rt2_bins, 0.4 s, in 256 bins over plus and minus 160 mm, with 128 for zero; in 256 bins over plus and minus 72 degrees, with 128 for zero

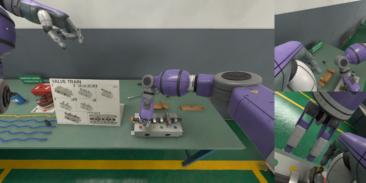R 374 -55 111, -5 2 -100, -97 22 5, 10, tips 18 29 106, 18 64 108, 6 43 74, -10 40 66. L 462 224 488, -40 -49 -77, -77 64 0, 25, tips 15 -19 125, 15 -75 125, 6 -43 74, -10 -40 66. Base. Head 0 42. Camera 116 0 576, 74 0 -67, 0 -100 0

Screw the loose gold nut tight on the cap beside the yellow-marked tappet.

0 127 127 127 128 128 186 230 128 128 128 128 128 128 128 128 128 128 128 128 128 128 128 128 128 128 189 128 128 128 128 128 128 128 128 128 128 128 128 128 128 128 128 128
